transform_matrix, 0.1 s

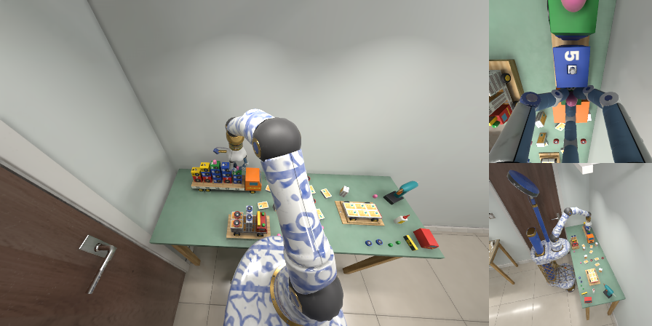R 533 224 172, 1 1 -100, 87 -49 1, 11, tips 0 -11 144, 12 7 145, -13 8 144. Base. Camera 15 155 801, 66 4 -75, 6 -100 0
matrix: 0.488 0.873 0.014 0.533 0.873 -0.488 0.008 0.224 0.014 0.008 -1.000 0.172; gripper: 0.011; thumb: 0.000 -0.011 0.144; index: 0.012 0.007 0.145; middle: -0.013 0.008 0.144
base: 0.000 0.000 0.000

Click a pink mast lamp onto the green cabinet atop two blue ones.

matrix: 0.488 0.873 0.008 0.533 0.873 -0.488 0.003 0.224 0.006 0.005 -1.000 0.152; gripper: 0.000; thumb: 0.000 0.001 0.138; index: -0.006 -0.003 0.134; middle: 0.005 -0.003 0.134
